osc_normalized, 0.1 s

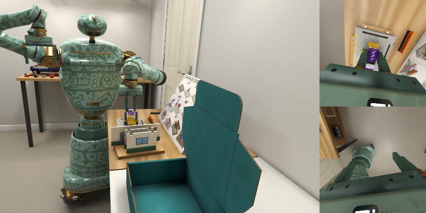R 340 -268 296, 0 0 -100, 0 -100 0, 110. L 547 125 88, -1 0 -100, 18 98 0, 29. Base. Camera 1501 -170 410, -86 42 -29, 42 91 6

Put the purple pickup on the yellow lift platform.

[0.000, 0.000, 0.000, 0.000, 0.000, 0.000, -1.00, 0.003, 0.000, -0.036, 0.000, 0.000, 0.000, 0.59, 0.000, 0.000, 0.000]
